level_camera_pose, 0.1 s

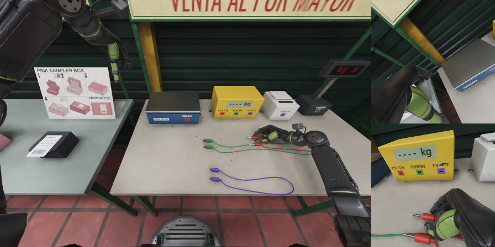R 384 529 415, -70 71 7, 12 2 99, 12, tips 16 28 124, 16 65 125, 6 44 72, -10 41 64, -21 39 58. L -222 183 442, 0 100 0, 0 0 -100, 96, tips 15 12 123, 21 -106 124, 4 -106 125, -13 -107 122, -28 -104 102. Base. Camera 1342, 0 71 70, 100 0 0
R596632354430571507512502599012t500500500i500500500m500500500r500500500l500500500 L444546360500600500500500400096t500500500i500500500m500500500r500500500l500500500 B500500500

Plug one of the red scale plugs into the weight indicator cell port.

R596633354430571507512502599003t500508498i501492499m500500499r500500499l500500499
